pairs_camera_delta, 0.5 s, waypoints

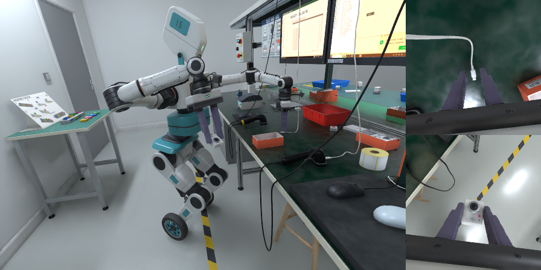R 43 10 741, 26 96 13, -80 29 -53, 44. L 471 -41 1182, 10 93 35, -20 36 -91, 29. Base. Camera 1207, -10 -93 -35

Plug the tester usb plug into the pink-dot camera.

R: position x=+0 y=-1 z=+0 grip=-10 | L: position x=+2 y=+16 z=+6 rotation rx=-0.2 ry=-0.1 rz=-0.2 grip=-29
